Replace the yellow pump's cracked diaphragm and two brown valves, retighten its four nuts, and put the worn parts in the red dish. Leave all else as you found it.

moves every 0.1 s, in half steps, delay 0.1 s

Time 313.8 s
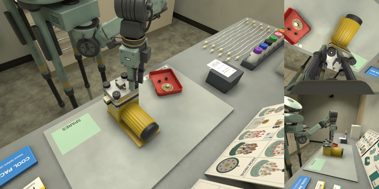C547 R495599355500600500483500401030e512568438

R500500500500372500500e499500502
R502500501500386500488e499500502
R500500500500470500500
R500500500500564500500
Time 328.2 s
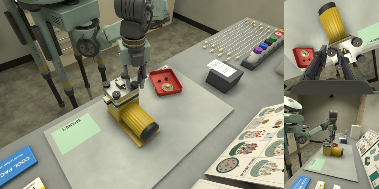C547 R495600355500600500412500452030e515573436

R501500498500372500500e480464518
R500500500500374500500e493484508
R500500500500372500500e496492505
R502500501500372500500e498496506
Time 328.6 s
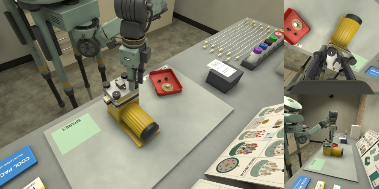C547 R495600355500600500484500401030e512568438

R502500501500374500500e499500502
R500500500500390500489e504506500
R500500500500472500500
R500500500500564500500
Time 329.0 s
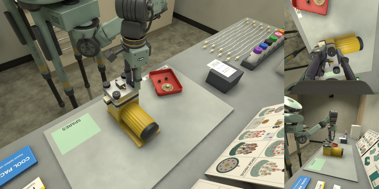C547 R495600355500600500546500411025e513569438

R498500499500616500500
R497500501500628500500e518538481
R497500501500628500491e507516492
R497500501500628500500e503508497
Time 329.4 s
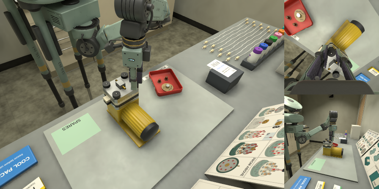C547 R495600355500600500464500407023e517576434

R497500501500628500500e499500502
R499500502500628500500e499496504
R499500504500626500500e503506499
R499500504502612501510
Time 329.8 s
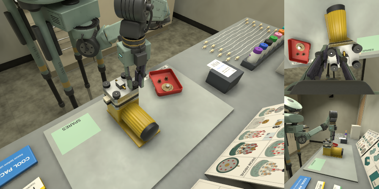C547 R495600355500600499405500469023e517577434

R499500502502530501507
R500500500500438500500e487470517
R500500500500384500500
R500500500500374500500
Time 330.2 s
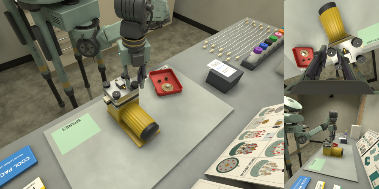C547 R495600355500600500413500451030e515573436

R501500498500372500500e480462520
R501500498500372500500e487478512
R500500500498376499500e495490507
R502500501498372499500e499498502
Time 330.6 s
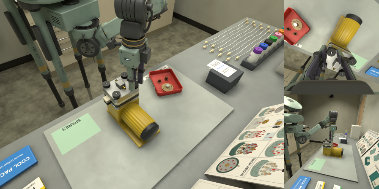C547 R495600355500600500484500401030e512568439

R502498501500374500500e505508498
R502500501500380500500e497498501
R500500500500424500500
hold
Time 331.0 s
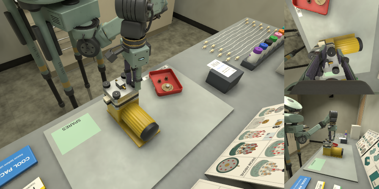C547 R495600355500600500557500418030e512567439

hold
hold
R500500500500546500486
R500500500500592500500
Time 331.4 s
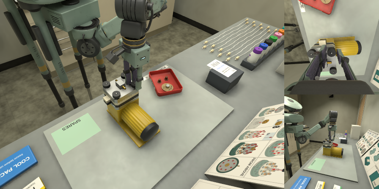C547 R495599355500600500550500414030e512568439

R501502498500618500500
R500502500502618501500e521544474
R497502501500620500500e511522487
R497502501500618500500e503504497
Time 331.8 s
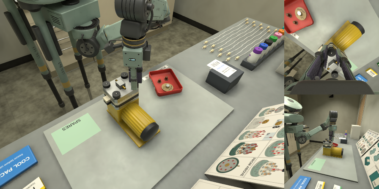C547 R495599355500600500470500405023e517576434

R497502501500618500490e500500500
R499502502502620501500e500502500
R499502502502618501500e505514491
R499502502500602500510e503504499
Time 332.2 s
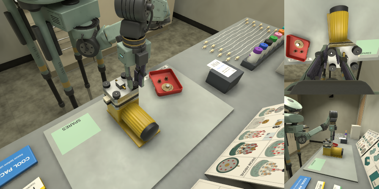C547 R495600355500600500409500459023e517577433

R499502502500524500507e491478514
R499500502500442500500
R500498500500392500500
R501500498500380500500e478460518
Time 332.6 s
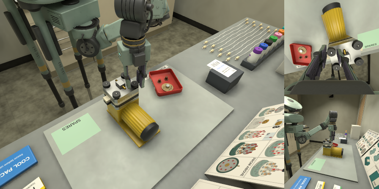C547 R495600355500600500419500442030e514571437

R501500498500380500500e484472513
R500500500500382500500e494490504
R502500501500382500500e500500500
R502500501500382500500e502502501
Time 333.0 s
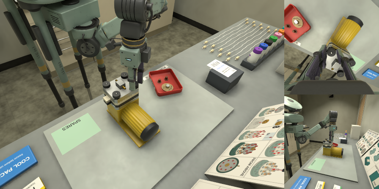C547 R495600355500600500489500401030e512568438

R500500500500382500500e500500500
R500500500500398500486e507512494
R500500500500472500500e519534484
R501500498500558500500
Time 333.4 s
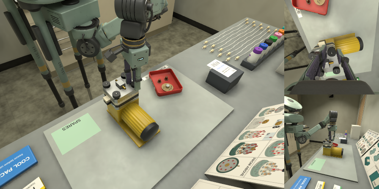C547 R495600355500600500546500411026e514571437

R500500500500608500500e520544475
R498500499500620500500e511526487
R498502499500620500500e503506497
R498502499500618500500e503506497
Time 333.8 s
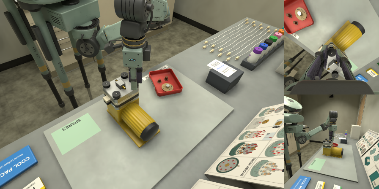C547 R495600355500600500471500404023e517576434

R498500499500620500490e500502500
R500500500500500500500e500500500
hold
hold
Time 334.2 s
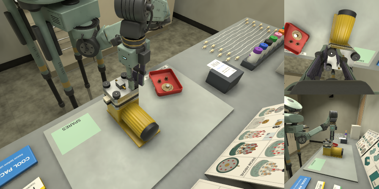C547 R495600355501600500451500413023e517577434

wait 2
R498500499500500500500
R497500501500512500500
R496500500501526503500e499496502
R496500500501534503500e495488507
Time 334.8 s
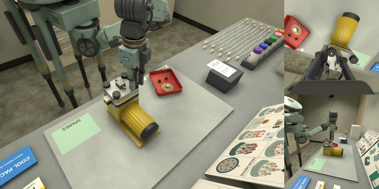C547 R495600355501600500447500415023e517577434

R496500500502534501500
R500500500500490500500e501506496
hold
hold
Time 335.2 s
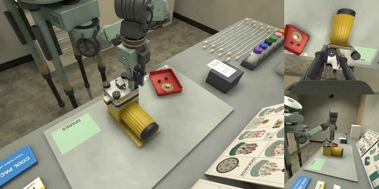C547 R495600355500600500442500419023e517577434

hold
hold
R500500500500500500510
R500500500500500500507
hold
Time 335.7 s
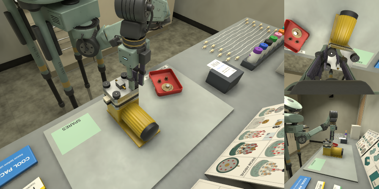C547 R495600355500600500443500418025e517576433

hold
R500490500
R500468500
R494450500
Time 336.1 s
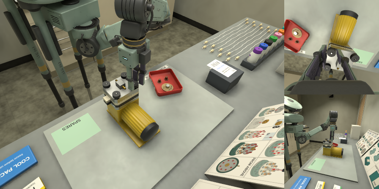C547 R495598355500600500443500418030e516575433

R484450498
R462462494500500500530
R425476489
R392484485
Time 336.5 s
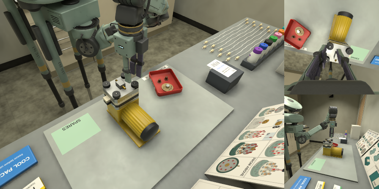C547 R490589354500600500443500418035e513570429

R374490483
R372494482e463460456
R371496479e468476439
R371498479e468490422
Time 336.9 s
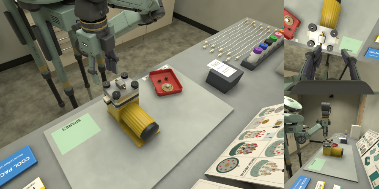C547 R465587351501600500443501418060e506563419

R368502480e467508406
R384506484e462502419
R407510486e468508430
R440510490e482516446
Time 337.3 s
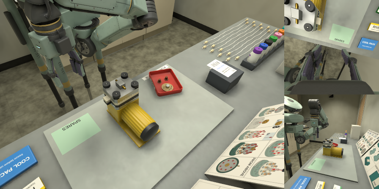C547 R440588347501600500443501418060e498563403

R470510495e493518467
R492506499e500510489
hold
hold
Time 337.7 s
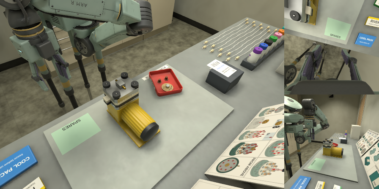C547 R434589346500600500443500418060e497565398

hold
hold
hold
hold
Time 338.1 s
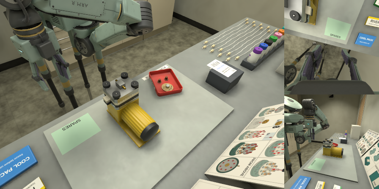C547 R434589346500600500443500418060e497565398

hold
hold
hold
hold
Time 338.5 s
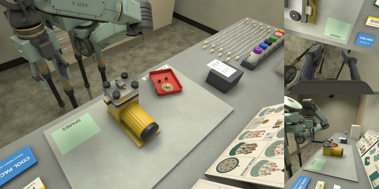C547 R434589346500600500443500418060e497565398

done
